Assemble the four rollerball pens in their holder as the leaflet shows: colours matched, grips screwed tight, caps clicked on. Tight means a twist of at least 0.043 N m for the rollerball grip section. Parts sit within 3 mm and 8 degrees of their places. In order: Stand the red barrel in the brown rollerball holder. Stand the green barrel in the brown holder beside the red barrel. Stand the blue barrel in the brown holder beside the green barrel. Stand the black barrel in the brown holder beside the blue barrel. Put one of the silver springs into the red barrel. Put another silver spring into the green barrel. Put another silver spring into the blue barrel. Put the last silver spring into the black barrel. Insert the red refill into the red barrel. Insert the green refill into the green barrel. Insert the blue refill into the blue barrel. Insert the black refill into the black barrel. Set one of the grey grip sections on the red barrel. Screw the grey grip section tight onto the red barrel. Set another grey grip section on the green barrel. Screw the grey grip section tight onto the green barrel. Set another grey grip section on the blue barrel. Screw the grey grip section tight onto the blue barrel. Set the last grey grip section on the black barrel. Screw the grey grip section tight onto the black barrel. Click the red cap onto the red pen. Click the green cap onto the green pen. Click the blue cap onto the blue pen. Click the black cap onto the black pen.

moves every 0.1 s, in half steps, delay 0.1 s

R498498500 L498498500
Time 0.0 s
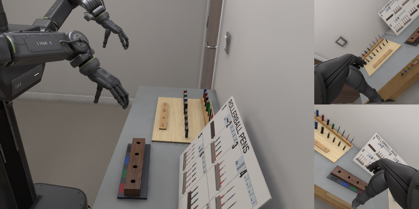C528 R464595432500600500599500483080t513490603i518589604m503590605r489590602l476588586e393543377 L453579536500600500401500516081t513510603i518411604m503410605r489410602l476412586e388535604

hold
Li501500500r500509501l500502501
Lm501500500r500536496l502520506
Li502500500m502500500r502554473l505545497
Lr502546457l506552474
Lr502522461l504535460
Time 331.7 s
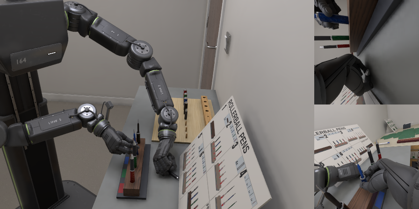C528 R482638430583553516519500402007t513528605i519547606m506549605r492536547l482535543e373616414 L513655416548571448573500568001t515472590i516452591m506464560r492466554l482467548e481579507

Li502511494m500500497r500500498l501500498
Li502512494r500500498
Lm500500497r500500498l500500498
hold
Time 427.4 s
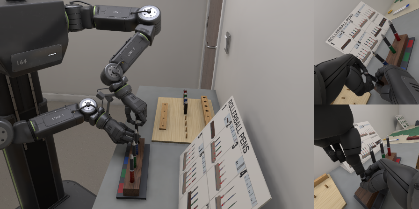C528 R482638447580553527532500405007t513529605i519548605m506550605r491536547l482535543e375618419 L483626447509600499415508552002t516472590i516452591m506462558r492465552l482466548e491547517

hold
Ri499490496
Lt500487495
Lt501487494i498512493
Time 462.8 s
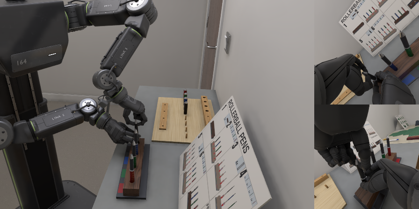C528 R482638447580553527532500405007t512529605i520548605m504549606r491536547l482535543e375618418 L482627447505600504401504514001t515471589i515451592m506463554r492466549l482466544e485532496

L496500498504558504500e512490541
L496500498502558504500e519510559
L496500498502558502500e524524573
L496500498502556502500e522532575
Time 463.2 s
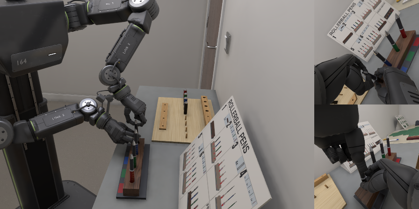C528 R482638447580553527532500405007t512529605i520548605m504549605r491536547l482535543e375618418 L482627447505600505414502551001t517471590i515451592m506462553r492465547l482465543e488532505

L496498500500482498500e493492476
hold
R496498498 Lt498485491i504518487m500500499r500499499
hold
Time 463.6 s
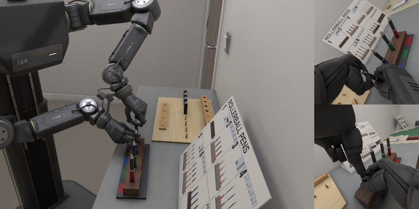C528 R482638447580553527532500405007t512529605i520548605m504549605r491536547l482535543e375618419 L482627447505600505411502545001t516470590i515451592m506462553r492465547l482465543e487531502

hold
R500498500 Lt500492496i502510494
R502498500t500514496i499493498m500494498 L498496498t500500499i500501500m500500501r500501500e504510508
R502498500t500505499i500498499m500498499 L498494498t500501500i500499500
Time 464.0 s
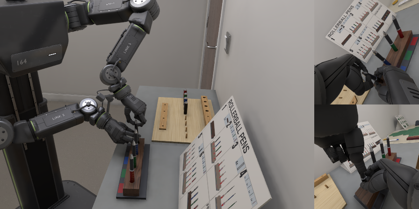C528 R482638447580553527532500405007t512529605i520547605m504549605r491536547l482535543e375618419 L482627447505600505410502544001t516470590i515451592m506462552r492464547l482465543e487532502

Rt500499500i500501500m500501500 L498492500t500502500i500498500
Rt500499500i500502500m500502500 L498482500t500503500i500498499
R496500500t500499499i500503500m500502500 L498470502t500503500i500497499
R486500495t500499499i500503500m500503500 L500454504t499508500i499492499m500501503r500501503l500501503
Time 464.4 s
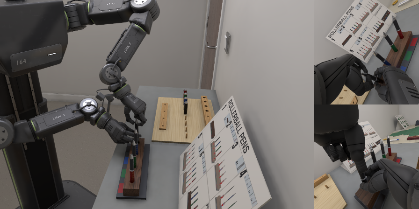C528 R483638447580553527532500405011t512526605i520549605m504551605r491536547l482535543e375618419 L482625447505600505410502544005t516473590i515449592m506462553r492465547l482465543e487531504

R469500490t500495499i500507500m500505500r500499501l500500501 L503446512500502500500m500500505
R445498485t501492500i500509500m500507500r500500503l500499503 L514454531500506502500t498505501i499495500m500500505r500501506l501502505e508480570
R425498482t501494500i500507500m501506500r500499503 L525474555500508502500m500500505e515510603
R407498487t501497500r500499506l501498504 L538494578498510502500m500501504l500500502e517544643
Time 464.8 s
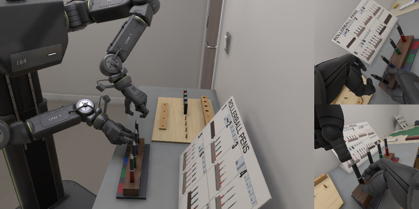C528 R475638444580553527532500405025t512520604i520557605m504557605r491535549l482534545e368619416 L484616451504600505411502546015t514480590i514442591m506463559r492466552l482467548e488527515

R402500497l500500503 L547506596498512502500m500501503r500500502l500500501e505564664
R408500505t500501500r500499504 L552514607498514502500m500500502r500500502l500500501e487570681
R422500506r500500502l500500501 L554514611500514500500e465574680
R442500505l500500501 L554514611500514500500l500500501e445572673
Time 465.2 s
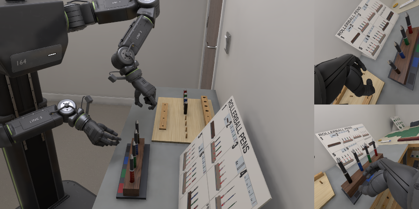C528 R460637444580553527532500405026t513520604i520558605m505559605r492534554l482534548e355619412 L492618466503600503415501553015t514480591i514441591m506464562r492466554l482467549e487539546

R462502502r500500501 L556514611500514500500r500500501l500500501e432562654
R480500499 L556514611498514500500e419544634
R490498499l501500501 L556514611498514502500e416530615
R494500500 L554514611498514502500
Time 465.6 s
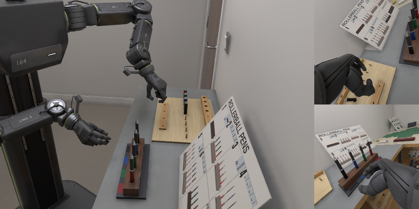C528 R454638445580553527532500405026t513520604i520558605m505559605r492534555l481534549e351619411 L503620486503600503420501560015t514480591i514441591m506463562r492466555l482467550e474548571

L554512611500514500500
Rl500499501 L554512609500514500500
L554512609500514500500
R498498498 L556512609498514502500
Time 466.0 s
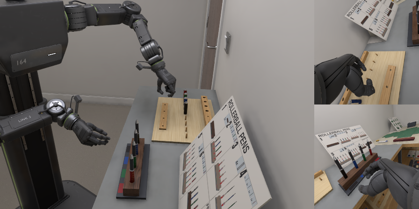C528 R454638445580553527532500405026t513520604i520558605m505559605r492534555l482533550e350619411 L514623508502600502426500567015t514480591i514441591m506463562r492466555l482467550e462550583

L556512609498514500500
L556512609500514500500
L554512609500514500500
L554512609500514500500
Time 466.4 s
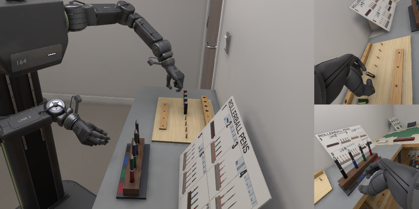C528 R454638445580553527532500405026t513520604i520558605m505559605r492534555l482533550e350619411 L523626525501600501431500573015t514480591i514441591m506463562r492466555l482467550e457550587

L554512607500514502500
L551512601500514502500
L545512592498512500500
L536518572498510498500
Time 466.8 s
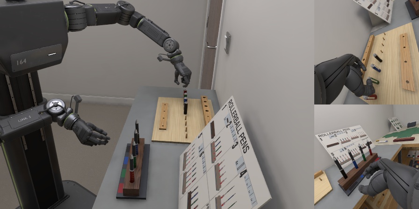C528 R454638445580553527532500405026t513520604i520558605m505559605r492534555l482533550e350619411 L533628544499600500437499578015t514480591i514441591m506463562r492466555l482467550e459550585

L525526551500508498500
L513526527
L505522512502504500500
L498514504
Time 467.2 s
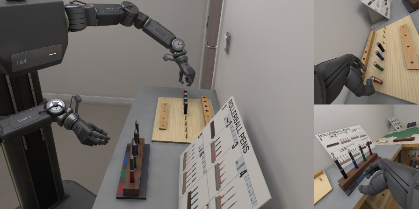C528 R454638445580553527532500405026t513520604i520558605m505559605r492534555l482533550e350619411 L538633553500600500441500581015t514480591i514441591m506463562r492466555l482467550e463551582

hold
hold
L498498498
L498498498
hold
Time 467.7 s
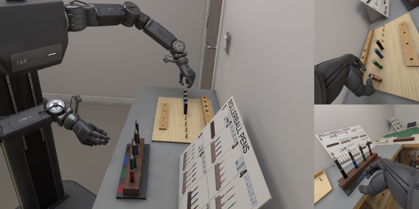C528 R454638445580553527532500405026t513520604i520558605m505559605r492534555l482533550e350619411 L538634553500600500442500581015t514480591i514441591m506463562r492466555l482467550e464551581

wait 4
L496496498
hold
hold
hold
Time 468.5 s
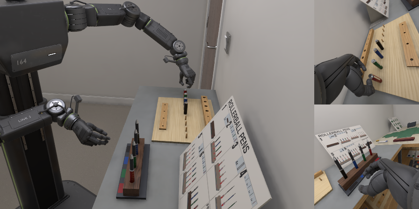C528 R454638445580553527532500405026t513520604i520558605m505559605r492534555l482533550e350619411 L537634553500600500442500581015t514480591i514441591m506463562r492466555l482467550e464551581

L498506500
L500516500
L500526498
L500530498
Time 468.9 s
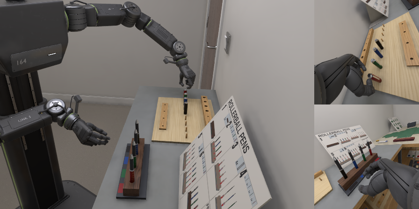C528 R454638445580553527532500405026t513520604i520558605m505559605r492534555l482533550e350619411 L538637553499600500442500581015t514480591i514441591m506463562r492466555l482467550e466551580

L498528498500500498500
L498520500e507510490
Le502508496
L496502500
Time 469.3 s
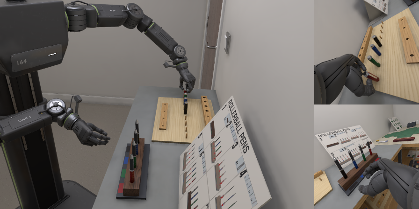C528 R454638445580553527532500405026t513520604i520558605m505559605r492534555l482533550e350619411 L538641553500600500442500581015t514480591i514441591m506463562r492466555l482467550e468553578

hold
Lt500497500i500502500
Lt501495500i501505500
hold
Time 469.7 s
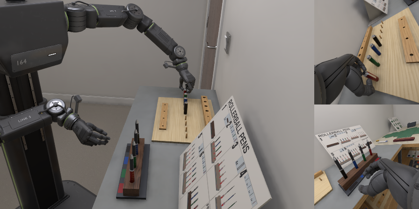C528 R454638445580553527532500405026t513520604i520558605m505559605r492534555l482533550e350619411 L538641553500600500442500581012t514478591i514443591m506463562r492466555l482467550e467553578

Li500505500
Lt500498500i500505501
hold
Lt500498500i501505500
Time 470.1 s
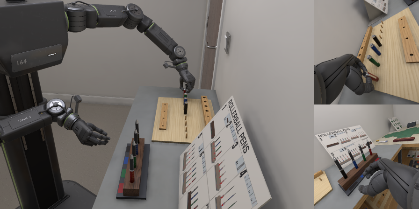C528 R454638445580553527532500405026t513520604i520558605m505559605r492534555l482533550e350619411 L538641553500600500442500581006t515474591i515449592m506463562r492466555l482467550e467553578

Lt500499499i501503498
Lt501492495i502509494m500500498r500500498l501500499
Lt502485491i503514490m500500497l501500498
Lt502483491i503515490r500500497
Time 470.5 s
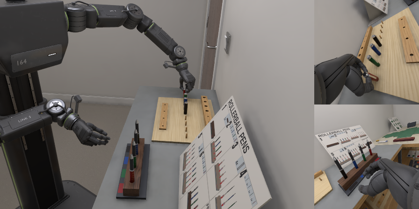C528 R454638445580553527532500405026t513520604i520558605m505559605r492534555l482533550e350619411 L538641553500600500442500581004t515474590i515450591m506463561r492466554l482467549e468553578

Lt502482491i504517490m500500497l501500498
Lm500500497r500500498l500500498
Li504517489r500500498
Lm500500497r500500498l500500498
